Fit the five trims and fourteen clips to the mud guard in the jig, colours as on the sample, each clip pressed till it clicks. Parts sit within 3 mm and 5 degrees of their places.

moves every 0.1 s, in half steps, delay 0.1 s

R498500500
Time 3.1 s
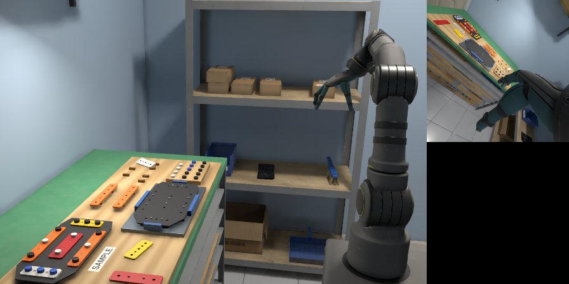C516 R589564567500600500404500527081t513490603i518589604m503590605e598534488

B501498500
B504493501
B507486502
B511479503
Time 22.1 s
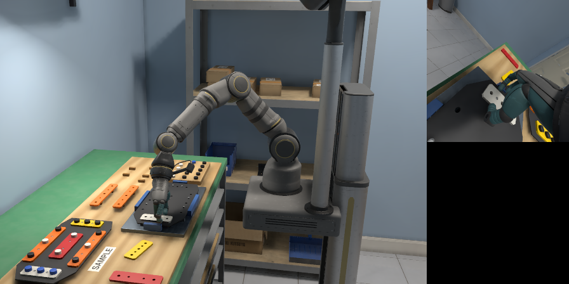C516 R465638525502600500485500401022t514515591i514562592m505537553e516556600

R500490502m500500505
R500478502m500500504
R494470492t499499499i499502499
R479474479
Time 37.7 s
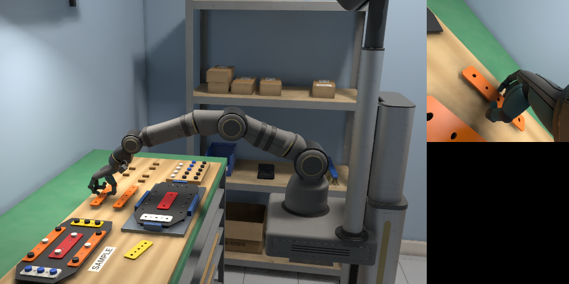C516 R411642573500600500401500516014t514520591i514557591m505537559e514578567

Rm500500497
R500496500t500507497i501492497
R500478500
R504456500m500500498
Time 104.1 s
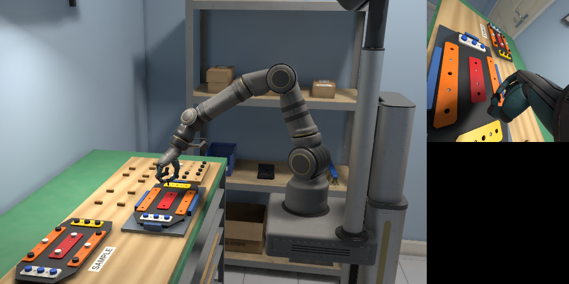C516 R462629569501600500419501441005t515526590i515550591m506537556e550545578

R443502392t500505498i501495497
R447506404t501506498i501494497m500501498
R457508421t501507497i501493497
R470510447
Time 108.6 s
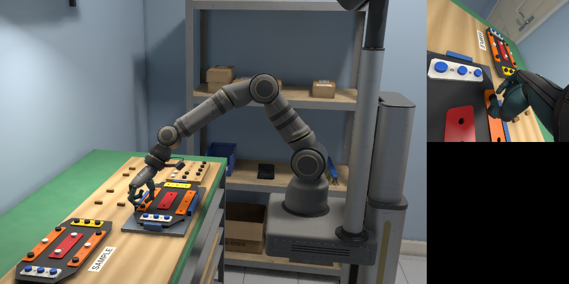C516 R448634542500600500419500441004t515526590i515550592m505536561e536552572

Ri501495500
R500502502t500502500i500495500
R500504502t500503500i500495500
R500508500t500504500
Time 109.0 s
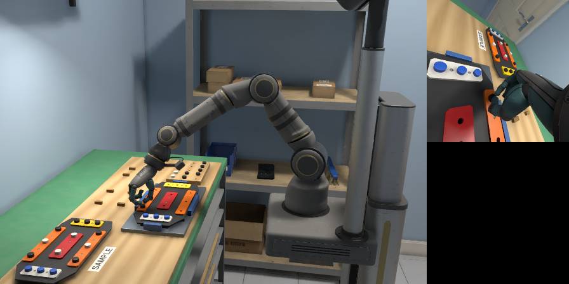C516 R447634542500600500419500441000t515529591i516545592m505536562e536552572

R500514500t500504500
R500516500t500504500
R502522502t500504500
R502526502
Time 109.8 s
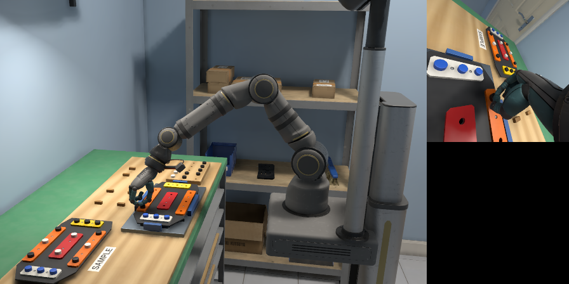C516 R447636542499600500419499442000t514534589i516543590m505536562e535553573

hold
Rm501500497
R502516500t501505499i499495499
R504498500t500501501i498500501m501500500
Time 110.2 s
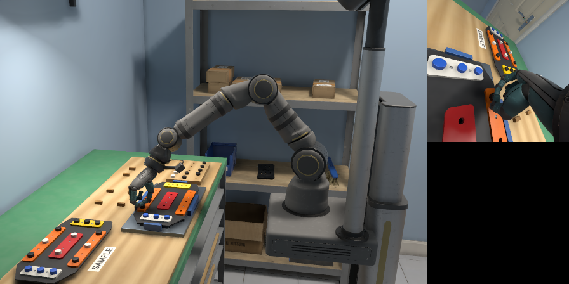C516 R447636543499600500419499442000t515534588i518542589m505536558e535553573

R506484506t500494502i497507502m500500503
R511476522t500490503i497512502m499500505
R521474543t500491502i498511501
R534480569t500494501i499507501
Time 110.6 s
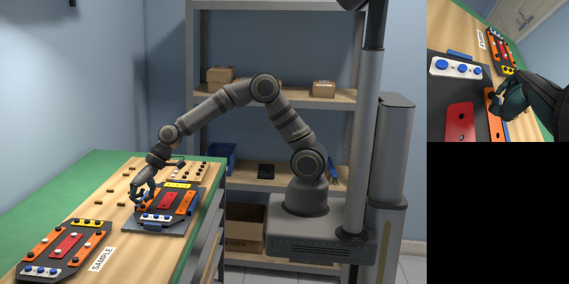C516 R448633545500600500419500441003t514528590i515550591m505536561e536552573

R543484591
R549488600
R551492604
R551494606
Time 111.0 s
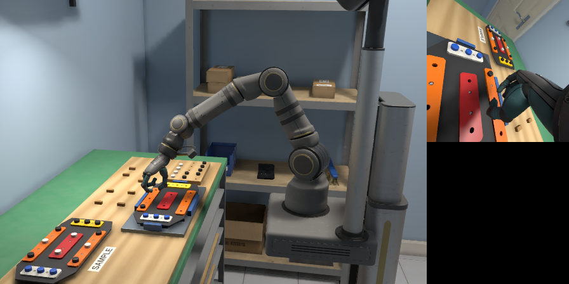C516 R456631560500600500419500441009t514524591i515555592m505536562e544548577

R551496606
R552498608
R551502606
R551502606
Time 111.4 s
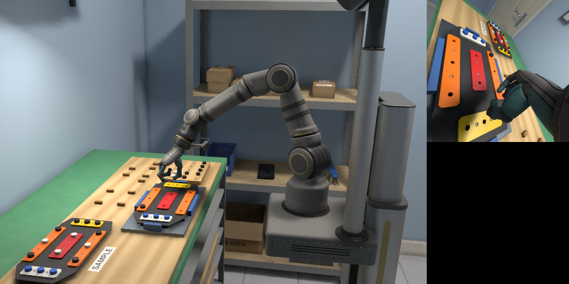C516 R466630580500600500419500441009t515524591i515555592m505536562e551546581

R551504606
R551506606
R551510606
R551514602
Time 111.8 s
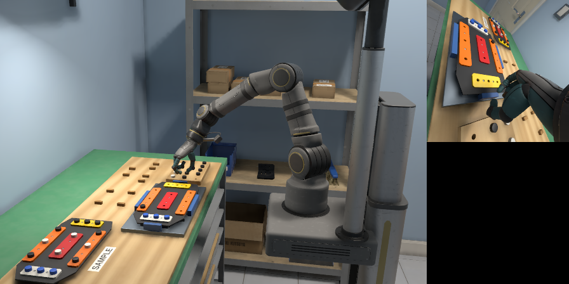C516 R476631599500600500419500441009t515524591i515555592m505536562e555545585

R547516597
R539518581
R530518561
R517518535
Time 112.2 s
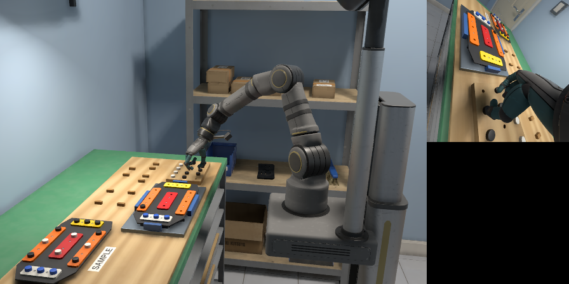C516 R484634616500600500419500441009t515524591i515555592m505536562e557548591

R506516514
hold
hold
hold
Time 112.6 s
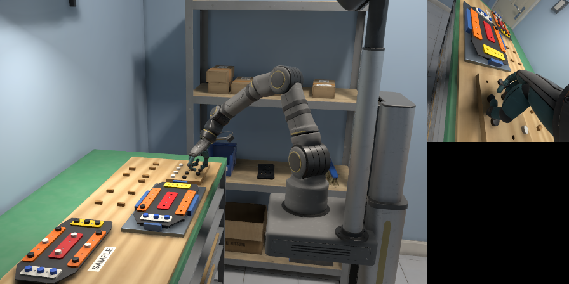C516 R486636619500600500419500441009t515524591i515555592m505536562e556549594

R498500500
hold
R498504500
R498518500
R498526500
R500522500
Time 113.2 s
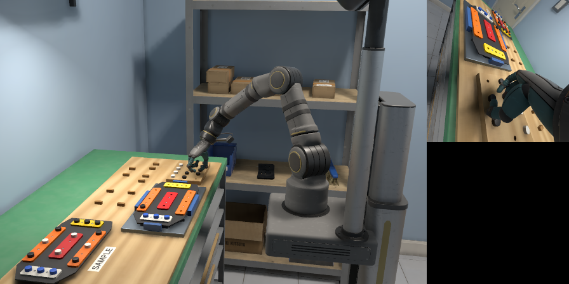C516 R486638619500600500419500441009t515524591i515555592m505536562e556549594

R500512500t500504499i500496500
R500506500t500505499i500495500
Rt500505500
R498502500t500499500
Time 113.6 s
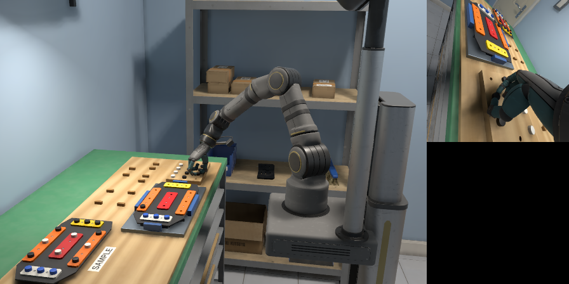C516 R486641619500600500419500441005t514527590i515552592m505536562e555550596

Rt500500499i500498498
Rt501503498i501495497m500500498
Rt501507497i501493497m500500497
R500500500
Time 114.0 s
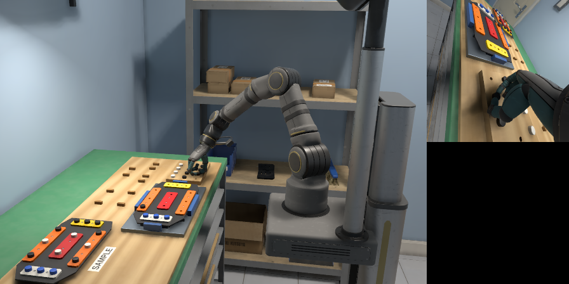C516 R485641618500600500419500441004t515526590i515551591m505536561e555550596

Ri501493497m500500497
Rt500508497
R500502500m500500497
R500502498t501508497
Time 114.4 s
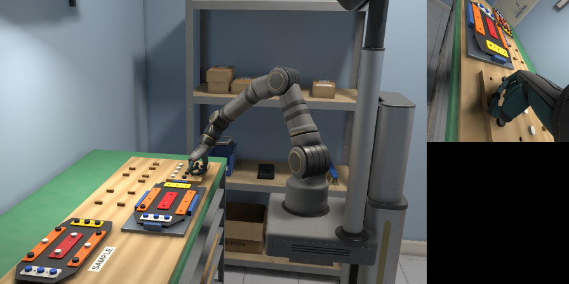C516 R485641618500600500419500441004t515527590i515550591m505536558e555550596

Rm500500497
hold
hold
R500470500m500501498
R500440492
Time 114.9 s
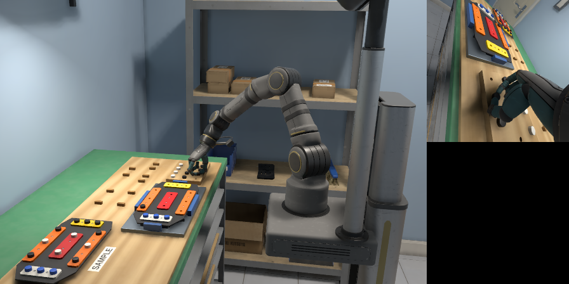C516 R486641618500600500419500441004t515527590i515550591m505536555e555550596

R495436458
R489456418
R487476392
R486484384
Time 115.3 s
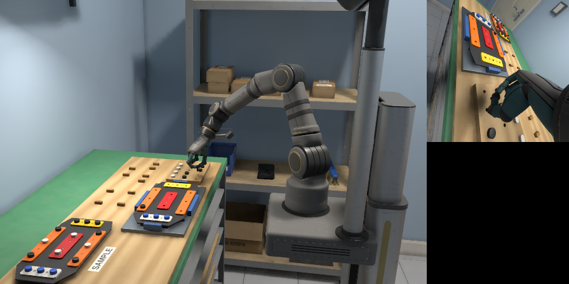C516 R485631612500600500419500441004t515527590i515551591m505537553e558546588

R488490382
R486494382
R486496382
R486496382
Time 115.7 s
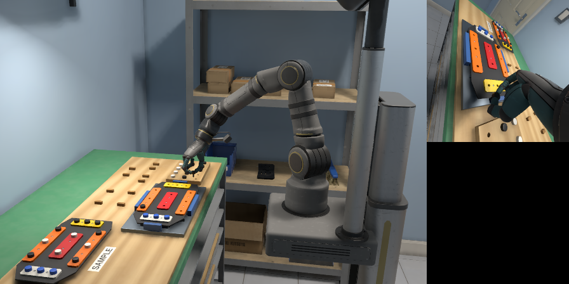C516 R482629590500600500419500441004t515527590i515551591m505537553e561542577

R488498382
R488498382
R486500382
R486502382
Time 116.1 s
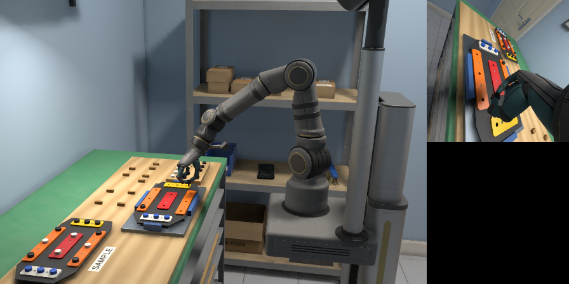C516 R480629568500600500419500442004t515527590i515551591m505537553e563540569

R486504384
R486504390
R489506406
R492508426
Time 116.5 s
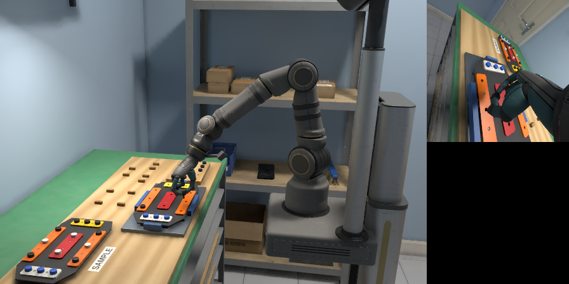C516 R477629547500600500419501441004t515527590i515551591m505537553e562540566

R495512456
R495512482
R498510498
hold
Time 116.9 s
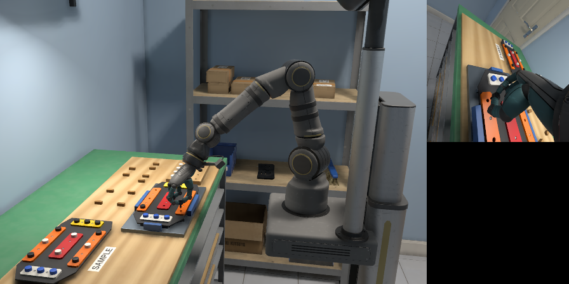C516 R476631537500600500419500441004t515527590i515551591m505537553e559541567

hold
hold
R500500502500502500500
hold
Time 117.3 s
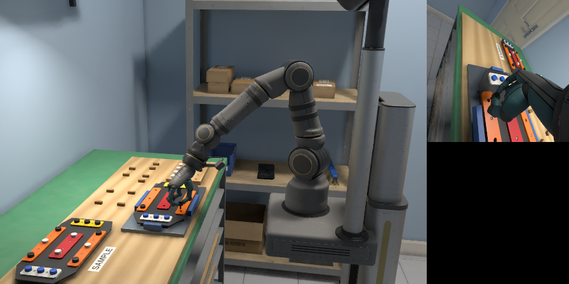C516 R476632537500600500419500441004t515527590i515551591m505537553e559541567

hold
R500504502
R500508502
R500512502
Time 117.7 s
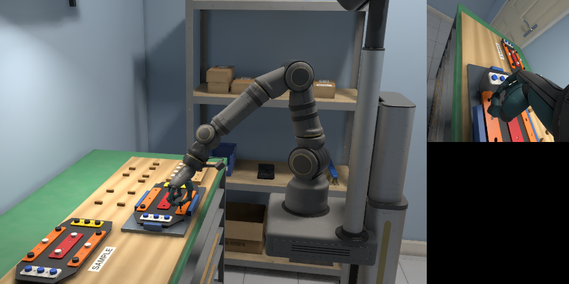C516 R476632537500600500418500442004t515527590i515551591m505537553e559541567

R500512502
R500512502
R500512502
R498512502
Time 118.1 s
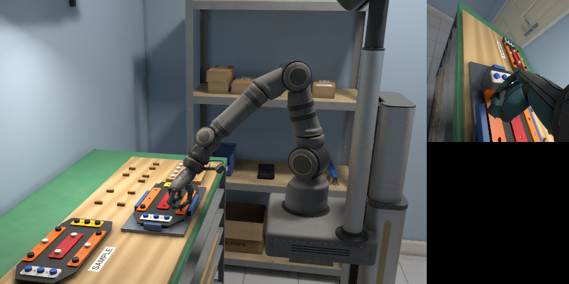C516 R476635537500600500418500442004t515527590i515551591m505537553e558541568

R498510502
hold
R500502500
hold
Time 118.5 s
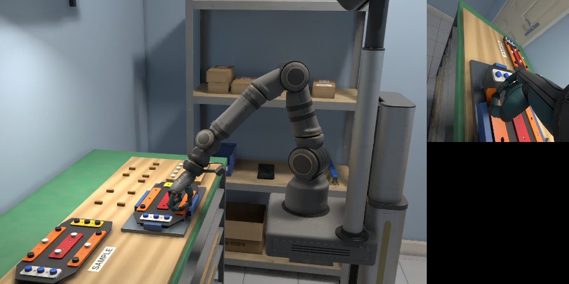C516 R476636538500600500418500442004t515527590i515550591m505537553e556542569

hold
hold
Rt501505498i501496498
Rt500501500i500499500
Rt500499500i500501500
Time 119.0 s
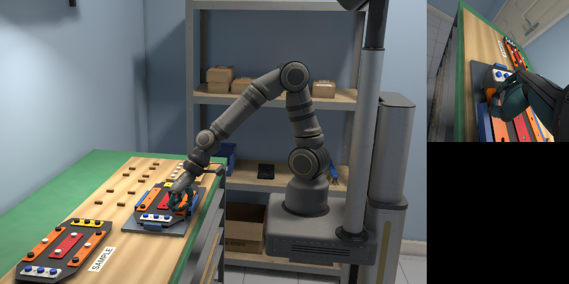C516 R476637537500600500418500442004t515527590i515551592m505537553e556542569

Rt500498500i500502500
Rt500497500i500502500
Ri500502500
Ri500502500m500500501
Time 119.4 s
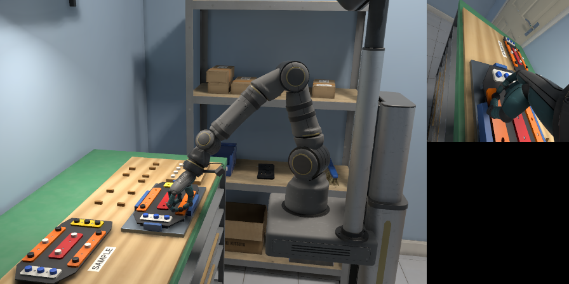C516 R476637537500600500418500442008t515524590i515553592m505537553e556542569

Rm500499505
R500496502m500499506
R498488502m500499506
R498482502t500504500i500495500m500500505
R498484500t500505500
